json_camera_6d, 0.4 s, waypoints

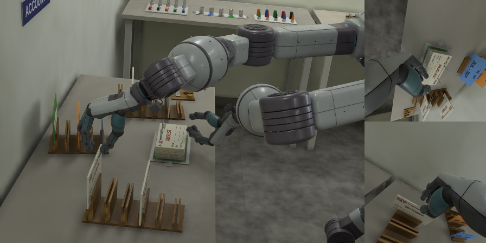R -220 62 1497, -28 86 42, -96 -28 -7, 15, tips 21 40 153, 34 76 155, 10 76 154. L 38 7 1902, -76 -26 60, 8 -95 -30, 22, tips 22 -37 153, 30 -80 155, 6 -79 154. Base. Camera 907, 8 -90 -42
{"right": {"position": [-0.220, 0.062, 1.497], "rotation": [-0.054, 0.419, -0.906, -0.958, -0.277, -0.071], "gripper": 0.015, "thumb": [0.021, 0.040, 0.153], "index": [0.034, 0.076, 0.155], "middle": [0.010, 0.076, 0.154]}, "left": {"position": [0.038, 0.007, 1.902], "rotation": [-0.646, 0.178, -0.742, 0.085, -0.950, -0.302], "gripper": 0.022, "thumb": [0.022, -0.037, 0.153], "index": [0.030, -0.080, 0.155], "middle": [0.006, -0.079, 0.154]}, "base": [0.000, 0.000, 0.000]}

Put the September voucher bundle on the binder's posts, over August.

{"right": {"position": [-0.224, 0.079, 1.499], "rotation": [-0.052, 0.415, -0.908, -0.955, -0.286, -0.076], "gripper": 0.015, "thumb": [0.021, 0.040, 0.153], "index": [0.034, 0.075, 0.154], "middle": [0.010, 0.077, 0.155]}, "left": {"position": [0.028, -0.014, 1.894], "rotation": [-0.573, 0.053, -0.818, 0.385, -0.863, -0.326], "gripper": 0.022, "thumb": [0.022, -0.036, 0.153], "index": [0.030, -0.080, 0.155], "middle": [0.005, -0.080, 0.155]}, "base": [0.000, 0.000, 0.000]}
